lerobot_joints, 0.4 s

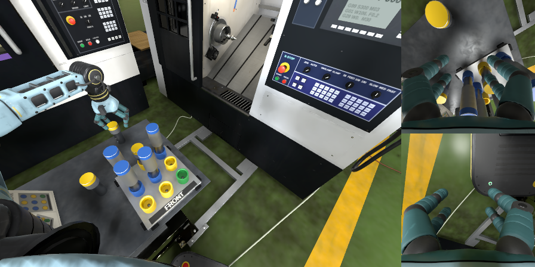R joints 8 15 -114 31 7 -14 17, 87 -234 509, 0 0 -100, 0 100 0, 63, tips 19 -40 131, 19 40 131, -19 40 131, -19 -40 131. L joints 82 77 -88 83 -93 81 -56, 477 497 1036, 5 2 -100, 45 -89 1, 60, tips 18 38 131, 19 -38 131, -19 -38 131, -19 38 131. Torso joints 812. Base. Head 17 49. Camera 127 25 1509, 63 19 -75, 30 -96 0
{"right_j1.pos": 8.2, "right_j2.pos": 14.8, "right_j3.pos": -114.0, "right_j4.pos": 31.0, "right_j5.pos": 6.7, "right_j6.pos": -14.3, "right_j7.pos": 16.7, "right_grip.pos": 57, "right_thumb_x.pos": 18.6, "right_thumb_y.pos": -39.8, "right_thumb_z.pos": 130.9, "right_index_x.pos": 18.6, "right_index_y.pos": 39.6, "right_index_z.pos": 131.2, "right_middle_x.pos": -18.6, "right_middle_y.pos": 39.6, "right_middle_z.pos": 131.2, "right_ring_x.pos": -18.6, "right_ring_y.pos": -39.6, "right_ring_z.pos": 131.2, "left_j1.pos": 81.9, "left_j2.pos": 76.6, "left_j3.pos": -87.8, "left_j4.pos": 82.9, "left_j5.pos": -92.8, "left_j6.pos": 81.2, "left_j7.pos": -56.4, "left_grip.pos": 54, "left_thumb_x.pos": 18.4, "left_thumb_y.pos": 37.8, "left_thumb_z.pos": 131.0, "left_index_x.pos": 18.6, "left_index_y.pos": -38.3, "left_index_z.pos": 130.5, "left_middle_x.pos": -18.6, "left_middle_y.pos": -38.5, "left_middle_z.pos": 130.9, "left_ring_x.pos": -18.6, "left_ring_y.pos": 38.2, "left_ring_z.pos": 130.9, "t1.pos": 811.9, "forward.pos": 0.0, "left.pos": 0.0, "turn_left.pos": 0.0, "pan.pos": 17.2, "tilt.pos": 48.7}

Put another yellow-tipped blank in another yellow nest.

{"right_j1.pos": 8.4, "right_j2.pos": 15.4, "right_j3.pos": -113.8, "right_j4.pos": 32.1, "right_j5.pos": 6.3, "right_j6.pos": -14.8, "right_j7.pos": 16.8, "right_grip.pos": 57, "right_thumb_x.pos": 18.6, "right_thumb_y.pos": -39.2, "right_thumb_z.pos": 131.2, "right_index_x.pos": 18.6, "right_index_y.pos": 39.6, "right_index_z.pos": 131.4, "right_middle_x.pos": -18.6, "right_middle_y.pos": 39.6, "right_middle_z.pos": 131.4, "right_ring_x.pos": -18.6, "right_ring_y.pos": -39.6, "right_ring_z.pos": 131.4, "left_j1.pos": 81.1, "left_j2.pos": 65.9, "left_j3.pos": -93.2, "left_j4.pos": 54.1, "left_j5.pos": -89.9, "left_j6.pos": 71.1, "left_j7.pos": -65.0, "left_grip.pos": 54, "left_thumb_x.pos": 18.4, "left_thumb_y.pos": 38.1, "left_thumb_z.pos": 131.0, "left_index_x.pos": 18.6, "left_index_y.pos": -38.4, "left_index_z.pos": 130.6, "left_middle_x.pos": -18.6, "left_middle_y.pos": -38.5, "left_middle_z.pos": 130.9, "left_ring_x.pos": -18.6, "left_ring_y.pos": 38.4, "left_ring_z.pos": 130.9, "t1.pos": 810.9, "forward.pos": -0.1, "left.pos": -0.1, "turn_left.pos": 0.0, "pan.pos": 17.2, "tilt.pos": 48.7}
